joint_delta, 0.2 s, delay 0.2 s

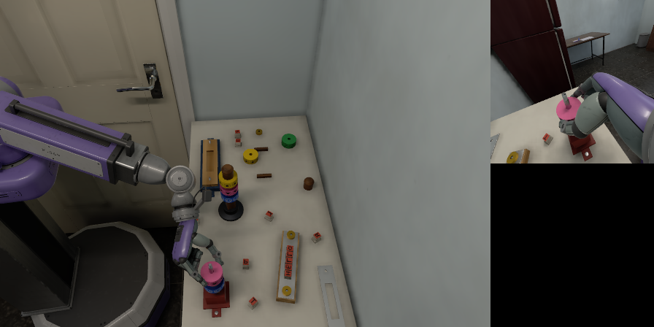R joints 24 77 29 -62 -61 152, 547 -390 152, 55 -52 -65, -68 -73 0, 23, tips 15 15 122, 16 75 123, 7 32 69, -8 29 64, -17 31 56. Torso joints 710. Base. Camera 590 -755 982, 8 63 -77, 99 -15 -2

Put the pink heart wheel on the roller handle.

R500490503498504507485t503518496i501483497m500500501r500500499l501499502
